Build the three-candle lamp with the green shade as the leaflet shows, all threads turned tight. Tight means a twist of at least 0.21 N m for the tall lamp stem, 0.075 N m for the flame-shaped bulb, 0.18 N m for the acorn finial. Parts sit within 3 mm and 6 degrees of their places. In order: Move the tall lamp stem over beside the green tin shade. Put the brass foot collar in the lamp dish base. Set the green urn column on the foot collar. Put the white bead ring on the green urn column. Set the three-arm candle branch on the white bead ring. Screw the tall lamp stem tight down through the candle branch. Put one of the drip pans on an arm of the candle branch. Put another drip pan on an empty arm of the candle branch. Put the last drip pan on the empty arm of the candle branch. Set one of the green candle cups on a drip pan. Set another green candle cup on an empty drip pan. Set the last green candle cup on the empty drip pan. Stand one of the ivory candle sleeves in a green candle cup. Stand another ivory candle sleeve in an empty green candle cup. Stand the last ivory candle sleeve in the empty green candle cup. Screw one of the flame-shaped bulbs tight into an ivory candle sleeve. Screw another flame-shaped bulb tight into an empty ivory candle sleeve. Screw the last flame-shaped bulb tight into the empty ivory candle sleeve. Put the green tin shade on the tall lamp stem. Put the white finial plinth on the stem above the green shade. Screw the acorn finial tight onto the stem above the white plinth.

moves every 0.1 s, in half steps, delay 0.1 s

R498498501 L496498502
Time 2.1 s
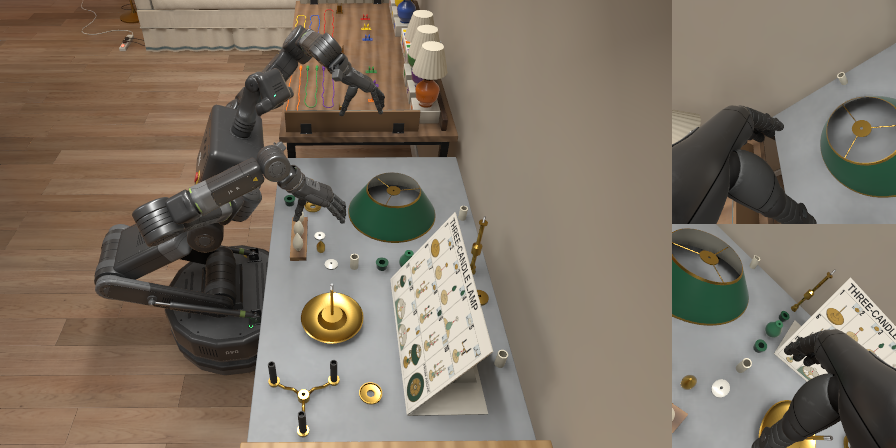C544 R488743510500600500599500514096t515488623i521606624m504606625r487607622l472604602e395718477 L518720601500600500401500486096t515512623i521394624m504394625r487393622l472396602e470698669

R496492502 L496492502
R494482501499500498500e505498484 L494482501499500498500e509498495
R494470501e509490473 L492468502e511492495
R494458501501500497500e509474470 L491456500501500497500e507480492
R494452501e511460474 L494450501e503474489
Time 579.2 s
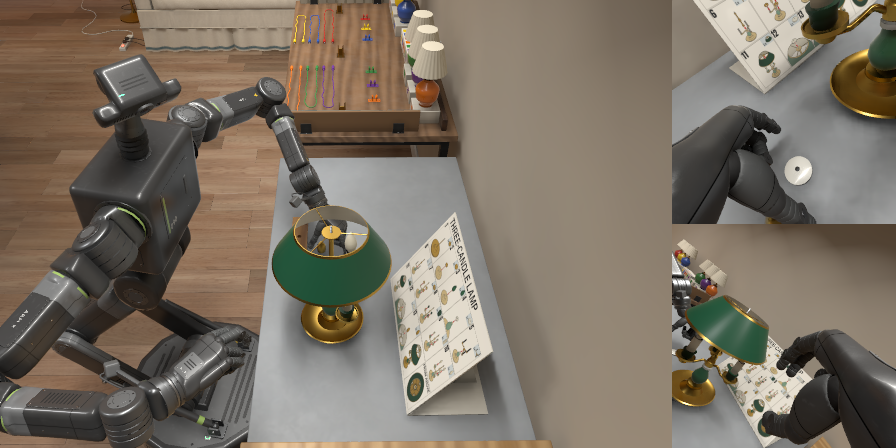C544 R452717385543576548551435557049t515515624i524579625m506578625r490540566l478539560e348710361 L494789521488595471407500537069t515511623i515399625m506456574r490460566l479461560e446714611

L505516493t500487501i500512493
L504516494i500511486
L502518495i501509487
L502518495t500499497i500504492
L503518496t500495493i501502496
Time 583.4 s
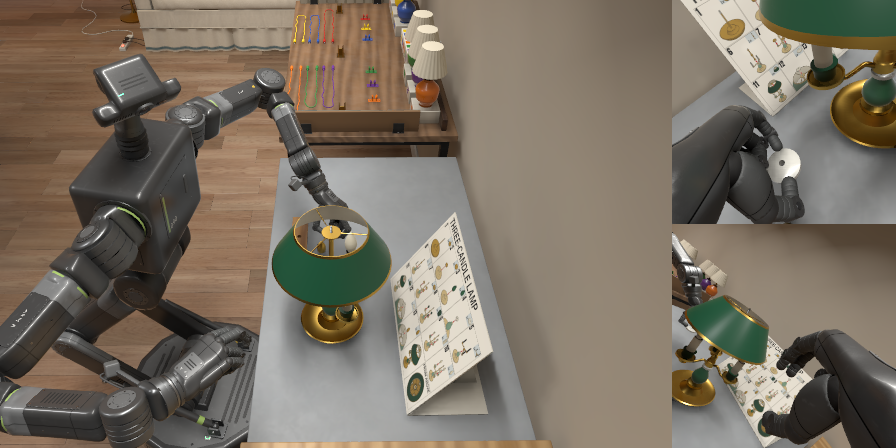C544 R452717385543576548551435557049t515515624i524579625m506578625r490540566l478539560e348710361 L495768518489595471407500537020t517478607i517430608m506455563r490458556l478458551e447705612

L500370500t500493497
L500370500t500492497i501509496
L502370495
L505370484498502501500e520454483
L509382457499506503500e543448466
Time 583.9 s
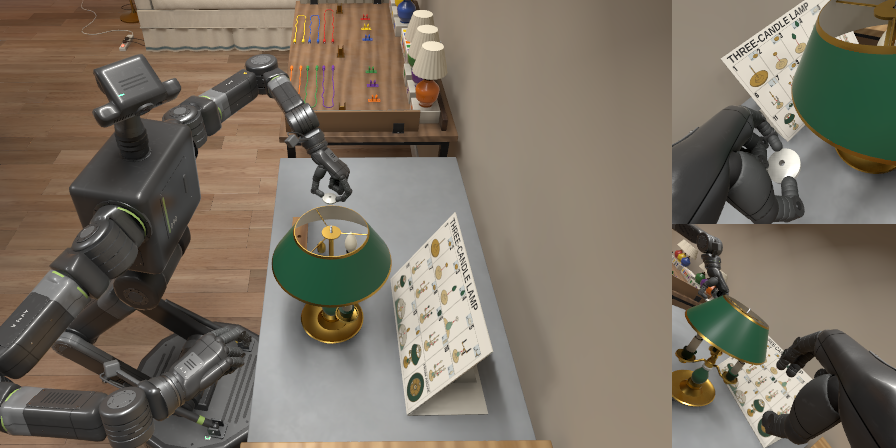C544 R452717385543576548551435557049t515515624i524579625m506578625r490540566l478539560e348710361 L495733518489595471407500537020t517477607i517430608m506455563r490457556l478458551e446694613

L513398428501508502500t500494498i501508497
L518428399500510500500t500496499i501505498
L520456382500512500500t500497499
L521480375500514500500m500500501r500500501e576470398
L520492377498512501500t500497498l501500501e565474395
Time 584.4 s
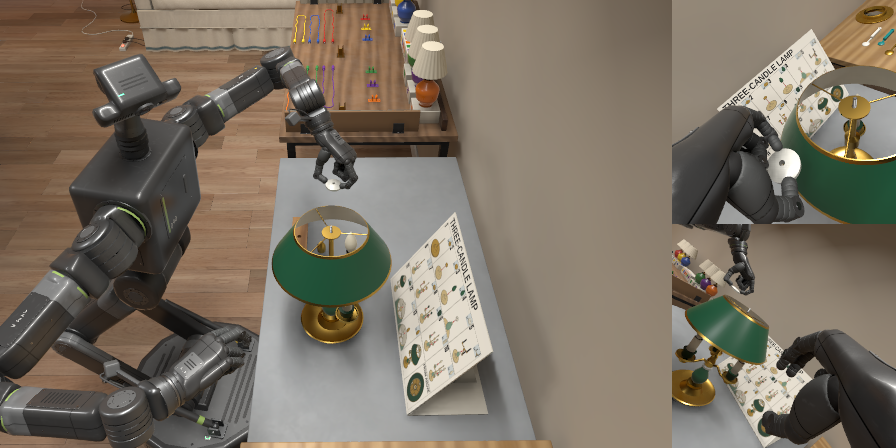C544 R452717385543576548551435557049t515515624i524579625m506578625r490540566l478539560e348710361 L498711497486595473410499544020t517478607i517430608m506455563r490457556l478458551e463682596

L517498392497510499500t500496498i501506498
L513500412499508498500t500495498i501507497r500500499
L508502446499506498500t500494498m500500499l500500499
L505500475t500495498r500499499
L502500495t500497499i501505498
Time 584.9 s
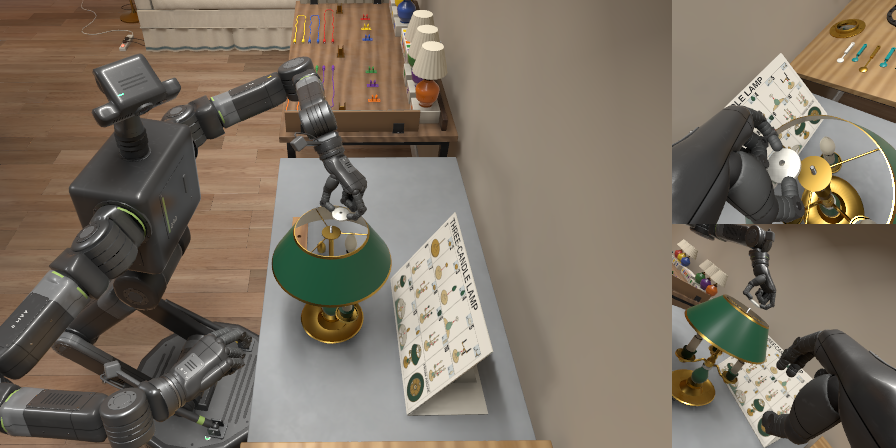C544 R452717385543576548551435557049t515515624i524579625m506578625r490540566l478539560e348709361 L502710471483595474415499552020t517477607i517430608m506455564r490458557l478458552e475678574

Lm500500501r500500501l500500501
hold
L501498502l501501501
hold
L498498501
L494500501498500501500
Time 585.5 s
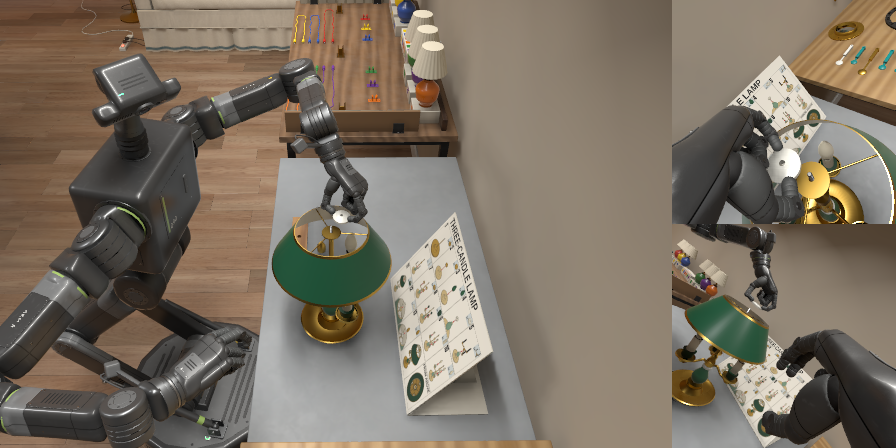C544 R452717385543576548551435557049t515515624i524579625m506578625r490540566l478539560e348709361 L502710470484595474415500552020t517478607i517430608m506455564r490458557l478459552e475679573

L491500500
L490500498497500499500
L489500497
L490502498497500499500
L492502497
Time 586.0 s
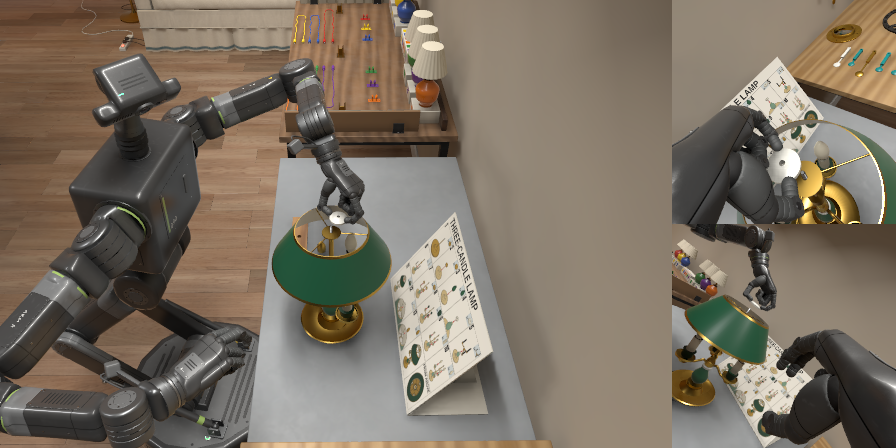C544 R452717385543576548551435557049t515515624i524579625m506578625r490540566l478539560e348709361 L500710469484595472415501552020t517478607i517430608m506455564r490458557l479459552e475679573

L493502499496500502500
L492502497
L493502499497500499500
L493502499
L493504499497500499500
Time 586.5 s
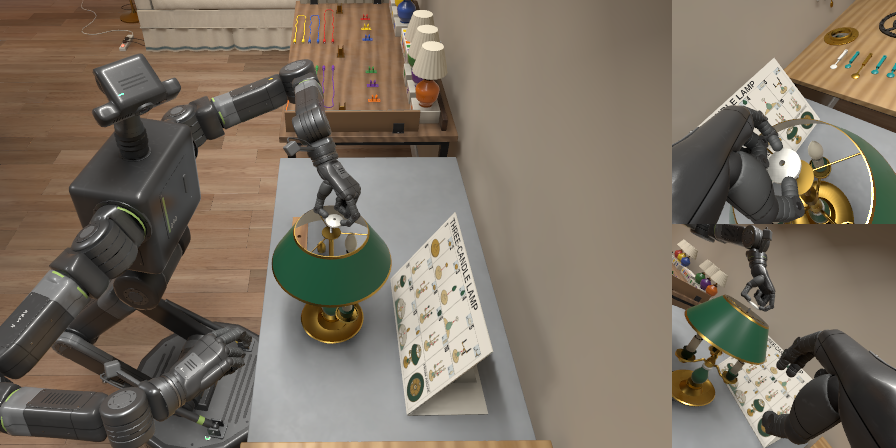C544 R452717385543576548551435557049t515515624i524579625m506578625r490540566l478539560e348709361 L498711468484594470415502553020t517478607i517430608m506455564r490458557l479459552e475680573

L493504499
L496504500497500499500
L496504502
L498504501498500501500
L499504503
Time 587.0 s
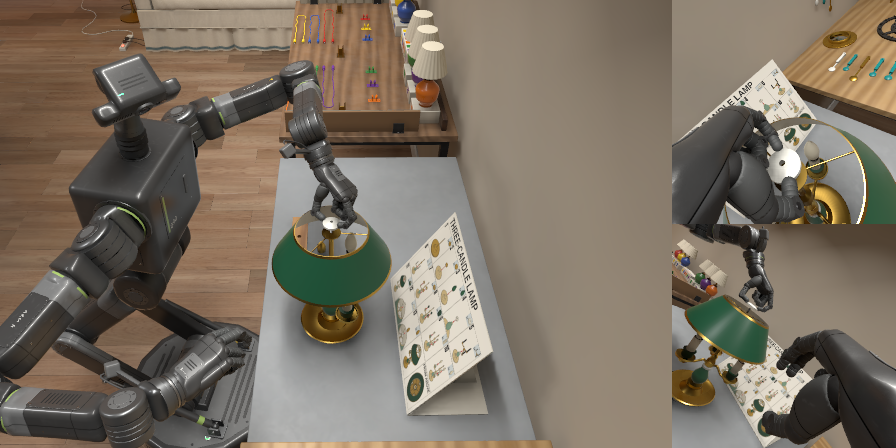C544 R452717385543576548551435557049t515515624i524579625m506578625r490540566l478539560e348709361 L497712467485594469415504552020t517478607i517430608m506455564r490458557l479459552e475681574

L501504502
L501504502
hold
L499502503
L499502503
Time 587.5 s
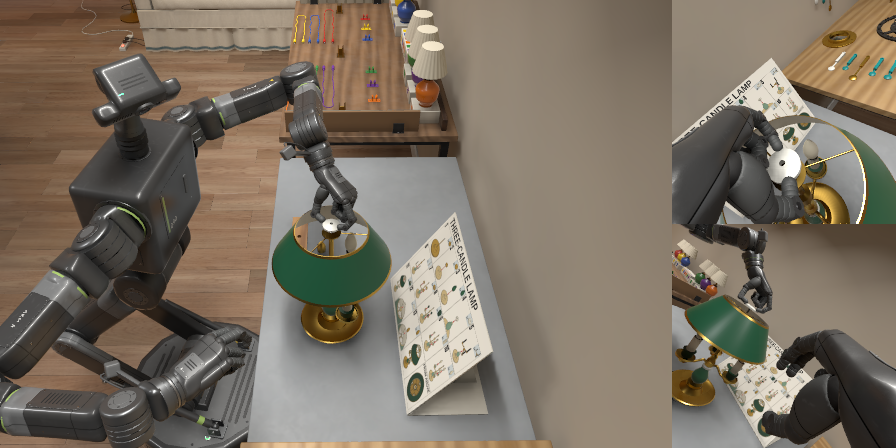C544 R452717385543576548551435557049t515515624i524579625m506578625r490540566l478539560e348709361 L497714467484593468415503552020t517478607i517430608m506455564r490458557l479459552e476682574

L499502503
L501502502
L501504502
L501506502
L499508503
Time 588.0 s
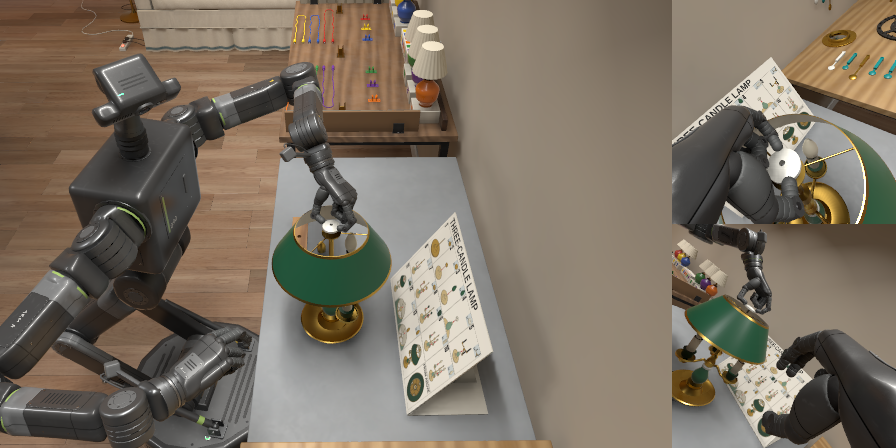C544 R452717385543576548551435557049t515515624i524579625m506578625r490540566l478539560e348709361 L497715467484593468415503552020t517478607i517430608m506455564r490458557l479459552e476682574

L499508503
L499508503e499494498
L501508502e500498500
L501506502e500500500
L501506502e502506499
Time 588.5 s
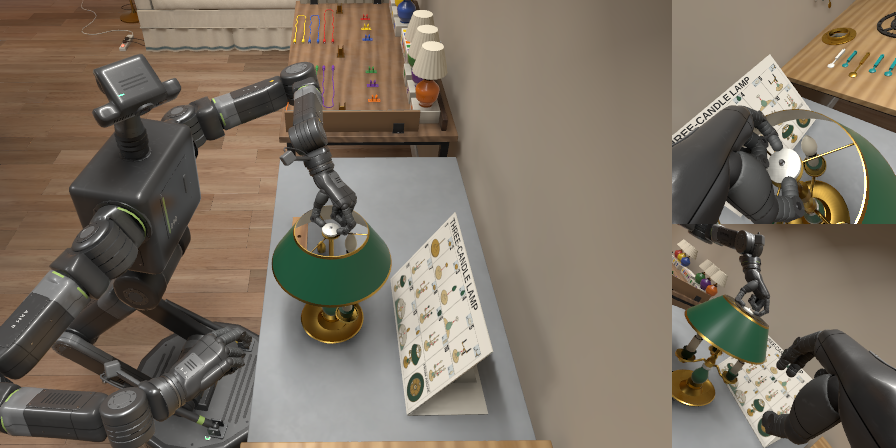C544 R452717385543576548551435557049t515515624i524579625m506578625r490540566l478539560e348710361 L496717467484594468415503553020t517478607i517430608m506455564r490458557l479459552e476682574

L501502502e501500497
L499504503
L499500503
hold
hold
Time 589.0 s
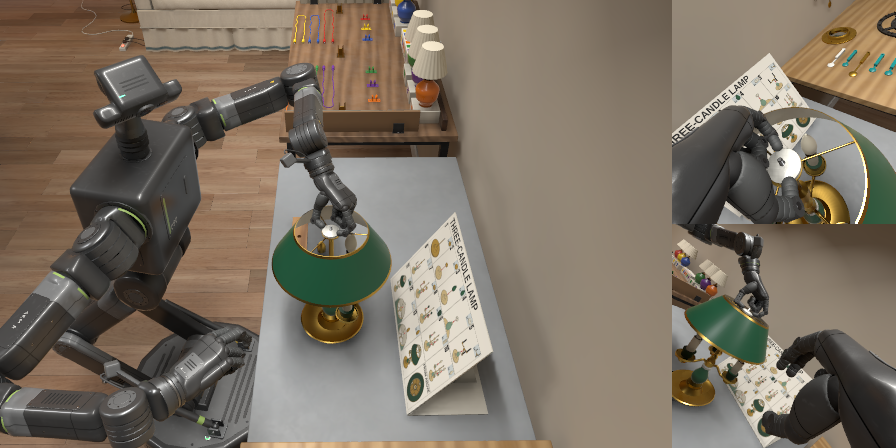C544 R452717385543576548551435557049t515515624i524579625m506578625r490540566l478539560e348710361 L496718467484593468415503552020t517478607i517430608m506455564r490458557l479459552e476683574

hold
L501500502t500498499i500503499m500500501
L501500502500502500500t500499500i500501500
Lt500501500i500499500m500500499
L501500502500500500500t500502500m500500499
L501500502500498500500t500503500i500497500
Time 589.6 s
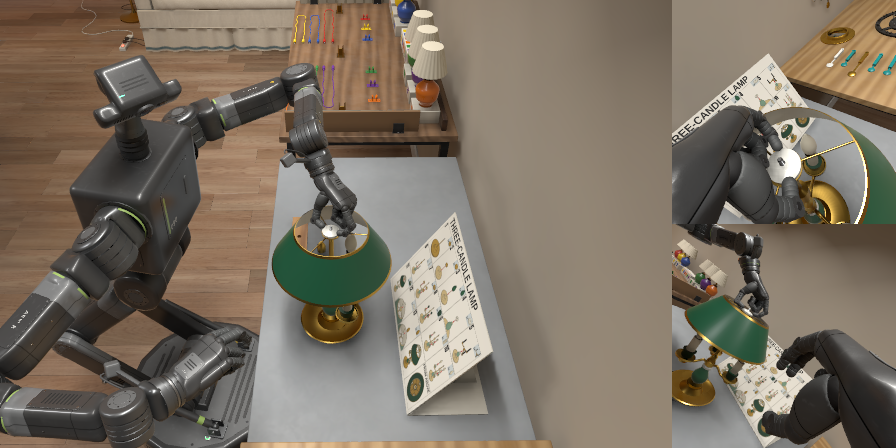C544 R452717385543576548551435557049t515515624i524579625m506578625r490540566l478539560e348710361 L496718467484594468415504553020t517478607i517430608m506455564r490458557l479459552e476683575

Lt500503500i500497500
Lt499505500i499493500m500500502r500501501l500500501
Lm500501505r500500503
Lt499502500m500501507r500500504l500502505
Lm500501507r500501504
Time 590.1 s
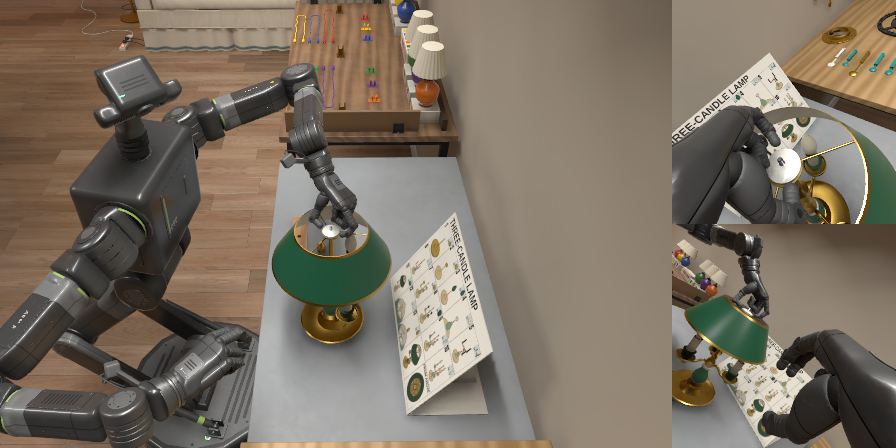C544 R452717385543576548551435557049t515515624i524579625m506578625r490540566l478539560e348710361 L496718467484594468415503553030t516484607i516423608m506456567r490458559l478459553e476683574

Lm500500505r500500503l500500503
L500498504r500500502l501500502
Lr500500502
Lm500500501l500500502
Ll500500502
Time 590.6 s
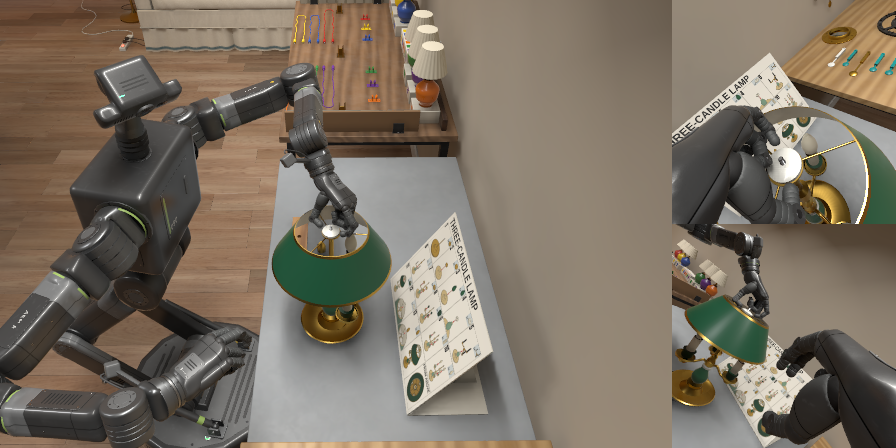C544 R452717385543576548551435557049t515515624i524579625m506578625r490540566l478539560e348710361 L496718467484594468415504553030t516484607i516422608m506456574r490459564l478461559e476683575

Lr500501501
hold
L499496503t499505506i499494507r500501501
L499492503
L501482502r500500501
L501470502t500502502
L499460503t500501502
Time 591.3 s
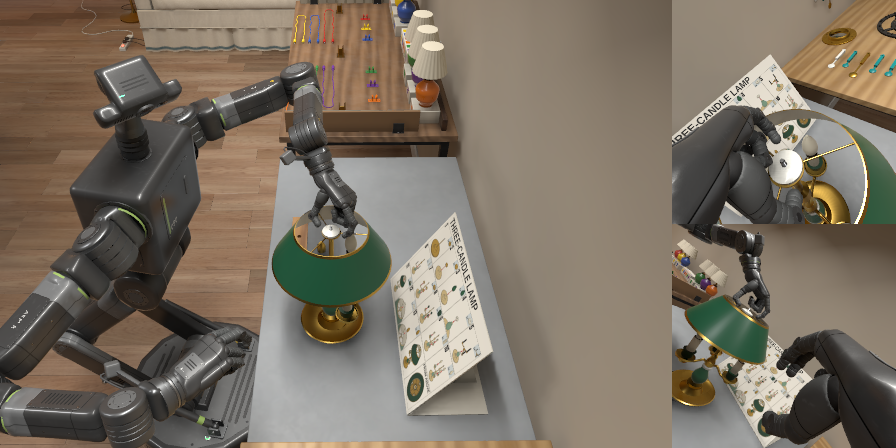C544 R452717385543576548551435557049t515515624i524579625m506578625r490540566l478539560e348710361 L496716467484594468415504553038t515489613i515416615m506456574r490460566l479461560e476682575

L499458507t500501501
L498464519502504499500
L496478536505506497500
L494490557509508495500
L491496579511512495500
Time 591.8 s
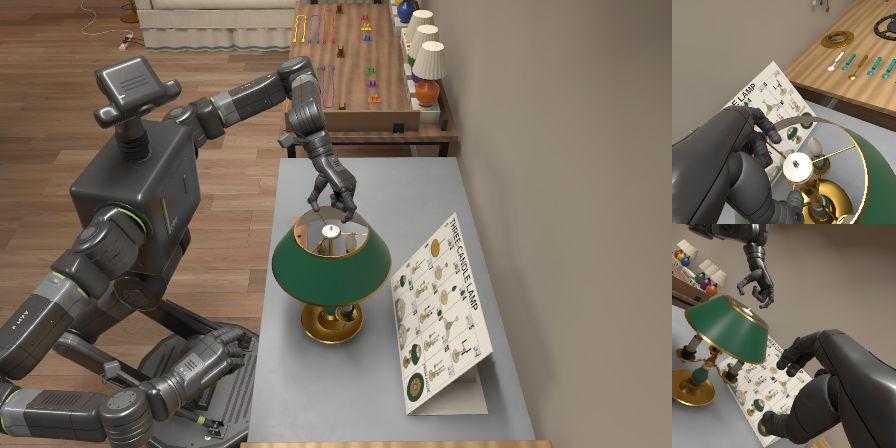C544 R452717385543576548551435557049t515515624i524579625m506578625r490540566l478539560e348710361 L496708472485595471417503555039t515490614i515416615m506456574r490460566l479461560e474679577

L490500595512514494500e462506571
L489508600512514494500e455508575
L490520602513516491500e452516572
L488540603513516491500e446530575
L488556603513516491500e439538574
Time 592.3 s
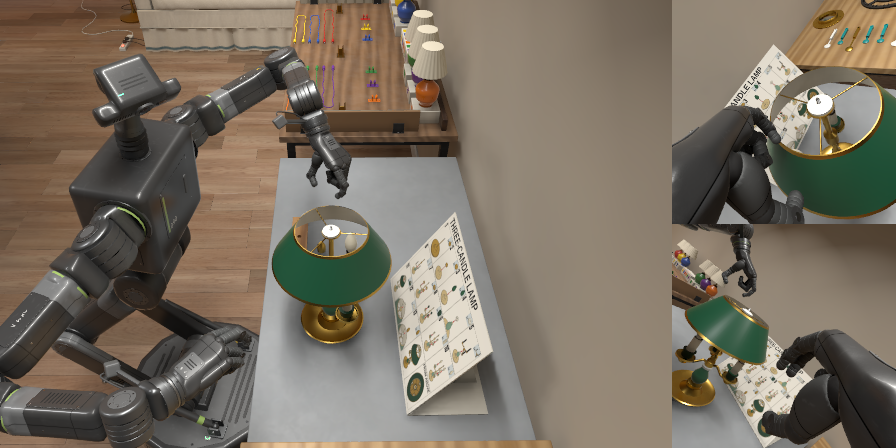C544 R452717385543576548551435557049t515515624i524579625m506578625r490540566l478539560e348710361 L493711498489598484425502566039t515490614i515416615m506456574r490460566l479461560e463681595

L488572603513516491500e430542574
L490580602513514491500
L489584600512514492500
L490586590511514490500
L491588574509512491500
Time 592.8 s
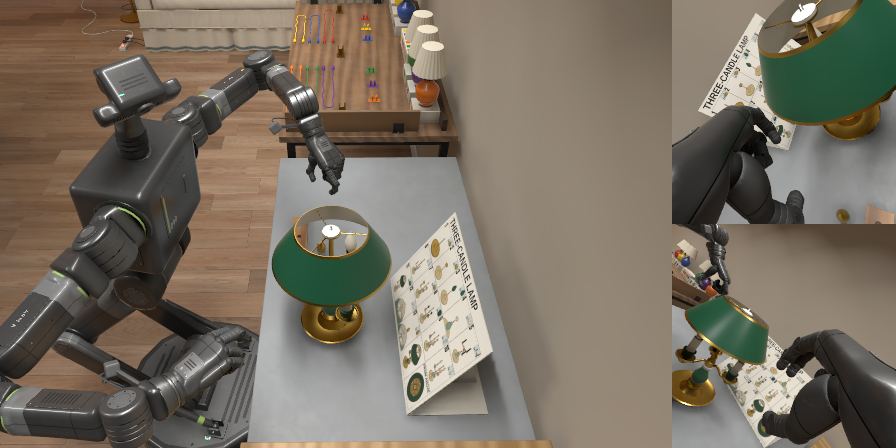C544 R452717385543576548551435557049t515515624i524579625m506578625r490540566l478539560e348710361 L490729522495600495433501574039t515490614i515416615m506456574r490460566l479461560e444692614

L495586552506508495500
L498586530504504498500
L501584515502502499500
L501586506
L503586501
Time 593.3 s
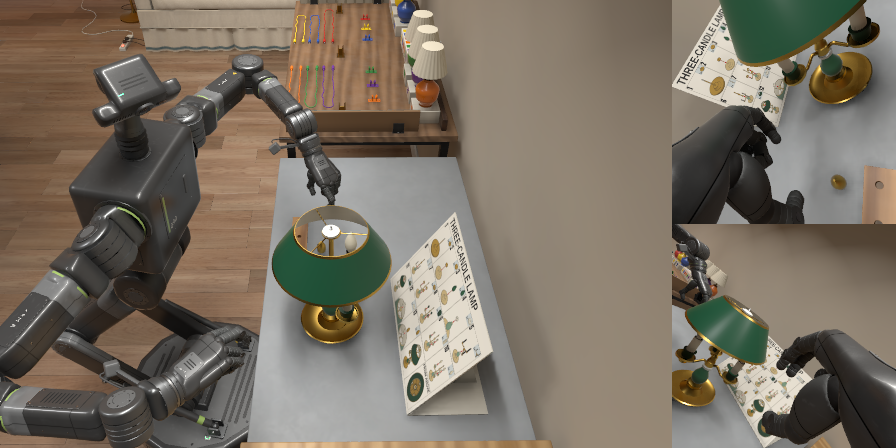C544 R452717385543576548551435557049t515515624i524579625m506578625r490540566l478539560e348710361 L488754535500600500438500579039t515490614i515416615m506456574r490460566l479461560e433699620

L502586499
L502584499e516514492
L501582502
L501568502
L501556502
